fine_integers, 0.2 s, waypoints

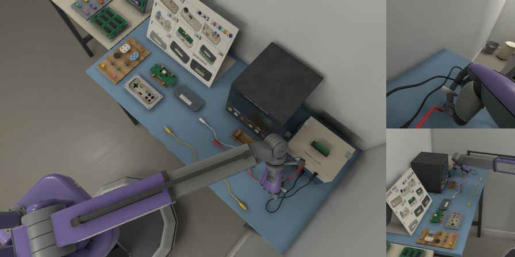R 635 -478 31, 22 -45 -86, -97 -23 -12, 0, tips 18 37 104, 19 58 104, 7 32 72, -8 29 66, -17 31 58. Base. Camera 370 -277 1056, 22 21 -95, 64 -77 -2
63456,-47804,3140,21957,-17973,6943,0,1792,3655,10408,1893,5781,10374,686,3211,7217,-818,2877,6600,-1696,3113,5756,0,0,0

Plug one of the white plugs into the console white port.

62249,-46986,6570,22861,-16816,7608,42,1797,3860,10295,1949,5441,10232,686,3311,7617,-818,2977,6800,-1683,3109,6196,23,-8,6
